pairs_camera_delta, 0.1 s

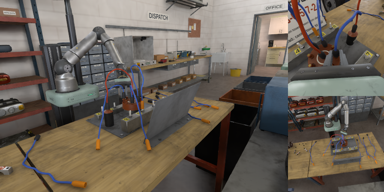R -130 -9 1087, 13 82 -56, -99 8 -12, 21. Base. Camera 444, -5 -96 -29

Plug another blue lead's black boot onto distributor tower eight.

position x=+0 y=+12 z=+3 rotation rx=-0.8 ry=-0.1 rz=+0.3 grip=-21 | base forward=+0 left=+0 turn_left=+0.0
